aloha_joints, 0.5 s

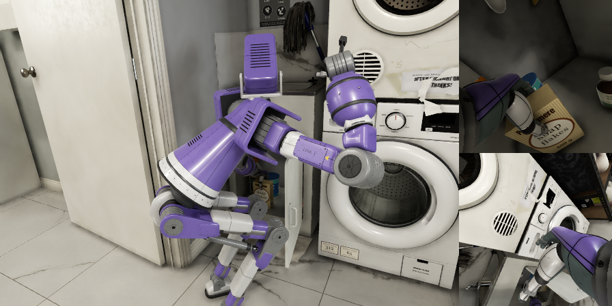R joints 105 70 5 135 -64 77 -56, 396 -135 982, 1 98 -18, 89 -9 -45, 96, tips 15 -12 123, 21 106 124, 4 106 125, -13 107 122. L joints 48 24 44 44 48 -20 -39, 426 622 248, 14 12 -98, -75 -64 -18, 58, tips 15 -8 125, 21 -81 126, 4 -81 126, -13 -82 121. Torso joints 95. Camera -234 -1088 1140, 24 91 -34, 96 -27 -7
[0.839, 0.418, 0.761, 0.765, 0.843, -0.341, -0.684, 0.61, 0.015, -0.008, 0.125, 0.021, -0.081, 0.126, 0.004, -0.081, 0.126, -0.013, -0.082, 0.121, 1.827, 1.223, 0.079, 2.364, -1.122, 1.349, -0.975, 1.00, 0.015, -0.012, 0.123, 0.021, 0.106, 0.124, 0.004, 0.106, 0.125, -0.013, 0.107, 0.122, 0.095]

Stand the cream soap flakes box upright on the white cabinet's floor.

[0.655, 0.218, 0.924, 1.395, 0.536, -0.658, -0.390, 0.89, 0.015, 0.004, 0.125, 0.021, -0.097, 0.126, 0.004, -0.097, 0.126, -0.013, -0.098, 0.122, 1.830, 1.224, 0.076, 2.363, -1.122, 1.349, -0.975, 1.00, 0.015, -0.012, 0.123, 0.021, 0.106, 0.124, 0.004, 0.106, 0.125, -0.013, 0.107, 0.122, 0.094]
